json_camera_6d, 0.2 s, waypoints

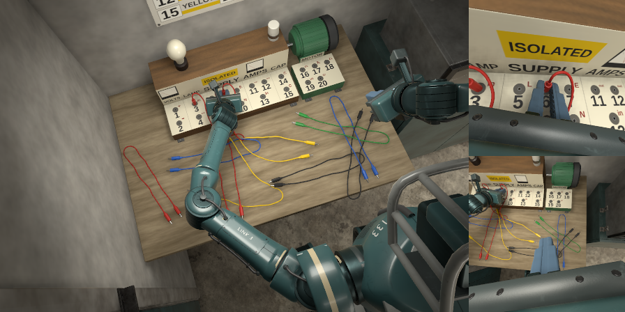R 318 -136 862, -17 -18 97, 83 -55 5, 0. L -35 -211 1273, -3 -51 86, 99 -13 -4, 11. Base. Camera 2051, -8 -33 -94
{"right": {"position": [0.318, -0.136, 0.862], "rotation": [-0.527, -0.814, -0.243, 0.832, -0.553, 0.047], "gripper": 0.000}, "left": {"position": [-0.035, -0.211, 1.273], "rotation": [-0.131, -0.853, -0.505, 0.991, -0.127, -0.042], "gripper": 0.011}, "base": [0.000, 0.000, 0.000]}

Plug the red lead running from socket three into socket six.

{"right": {"position": [0.317, -0.138, 0.864], "rotation": [-0.528, -0.815, -0.240, 0.832, -0.553, 0.047], "gripper": 0.000}, "left": {"position": [-0.035, -0.209, 1.279], "rotation": [-0.133, -0.862, -0.489, 0.991, -0.128, -0.045], "gripper": 0.000}, "base": [0.000, 0.000, 0.000]}
